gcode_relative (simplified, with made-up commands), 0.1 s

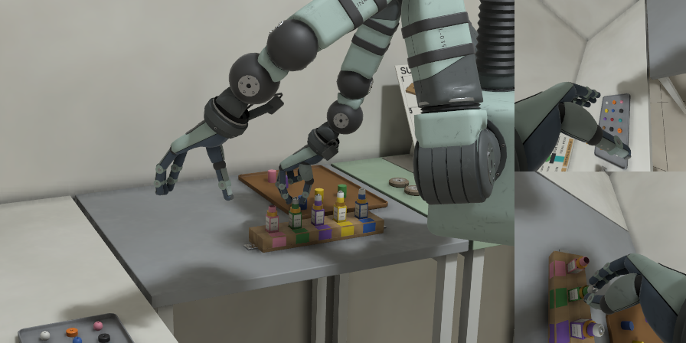R 450 -184 893, 0 0 -100, 100 1 0, 15, tips 12 23 104, 20 49 106, 5 52 105, -8 36 48. L 433 288 1053, 0 0 -100, -100 0 0, 81, tips 13 10 103, 18 -89 104, 3 -89 105, -11 -90 102. Base. Camera -109 1373 1444, 36 -89 -29, -92 -38 0

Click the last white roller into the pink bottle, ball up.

T1 G91 G1 X2.3 Y-4.8 Z6.5 A-0.1 B0.1 C-0.5 S27.2
T1 M100 (index) 1.0 -0.6 1.1
T1 M100 (ring) 0.0 -1.2 1.3
